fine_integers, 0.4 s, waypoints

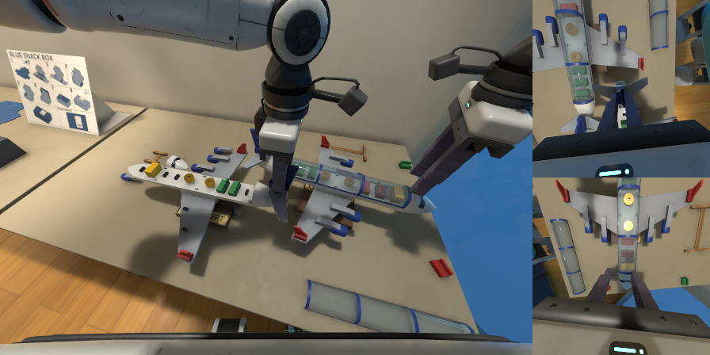R 383 -312 201, 0 0 -100, 87 -50 0, 45. L 393 -30 180, 0 -1 -100, -97 26 0, 15. Base. Head 0 49. Camera 148 0 475, 66 0 -75, 0 -100 0
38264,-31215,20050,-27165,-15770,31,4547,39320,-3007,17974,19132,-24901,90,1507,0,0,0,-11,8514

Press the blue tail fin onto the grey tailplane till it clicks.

38266,-31215,20044,-27165,-15769,32,4547,39317,-2832,16937,19129,-24912,90,47,21,-5,-4,-24,8506
